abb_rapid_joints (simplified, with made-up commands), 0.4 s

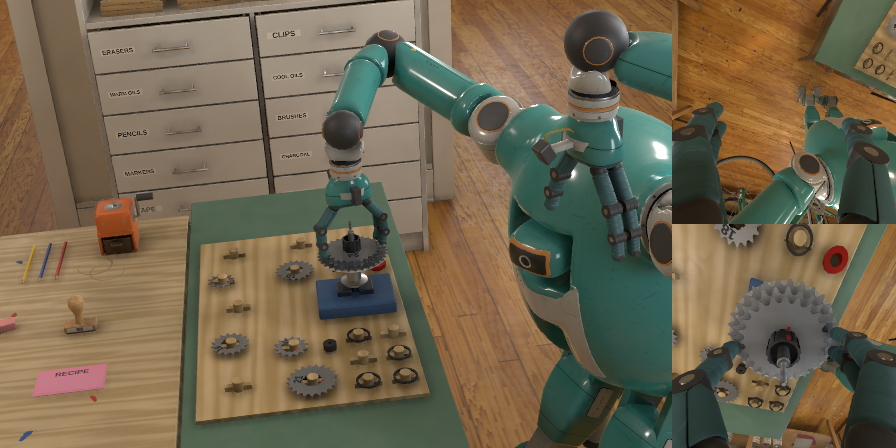R joints 73 103 -52 134 101 -82 -127, 339 -328 143, -1 -1 -100, -100 0 1, 101, tips 0 -60 146, 12 58 147, -12 58 147. L joints 28 137 28 96 -36 111 -56, 302 320 470, 0 0 -100, 0 -100 0, 126, tips 0 75 145, 12 -74 147, -12 -74 147. Torso joints 439. Base. Camera 1024 1226 1092, -34 -81 -47, -90 42 -7
T_ROB_R: MoveAbsJ [73.4,103.3,-52.0,134.3,101.2,-81.8,-127.4], v10, fine, tool0;
T_ROB_R: g_MoveTo 100.8;
T_ROB_R: Set_thumb [0.0,-59.7,145.6];
T_ROB_R: Set_index [11.5,58.1,146.6];
T_ROB_R: Set_middle [-11.5,58.3,146.6];
T_ROB_L: MoveAbsJ [27.7,137.0,27.5,96.1,-35.7,111.2,-56.3], v10, fine, tool0;
T_ROB_L: g_MoveTo 126.1;
T_ROB_L: Set_thumb [0.0,75.1,145.4];
T_ROB_L: Set_index [11.5,-74.1,146.5];
T_ROB_L: Set_middle [-11.5,-74.1,146.5];
Set_torso [438.6];
Set_base [0.0,0.0,0.0];

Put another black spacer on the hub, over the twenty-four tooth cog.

T_ROB_R: MoveAbsJ [75.3,104.1,-50.2,133.7,104.2,-84.2,-126.9], v30, fine, tool0;
T_ROB_R: g_MoveTo 94.3;
T_ROB_R: Set_thumb [0.0,-52.7,145.5];
T_ROB_R: Set_index [11.5,54.1,146.6];
T_ROB_R: Set_middle [-11.5,54.3,146.6];
Set_base [-0.1,-0.2,0.0];
